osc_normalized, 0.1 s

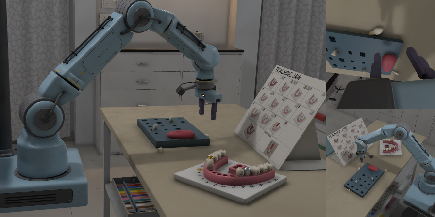R 620 163 107, 3 7 -100, 34 -94 -6, 53. Base. Camera 41 -1372 494, 26 94 -23, 96 -26 3

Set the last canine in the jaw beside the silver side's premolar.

[0.023, 0.077, -0.057, -0.027, 0.010, -0.041, -0.49, 0.000, 0.000, 0.000]
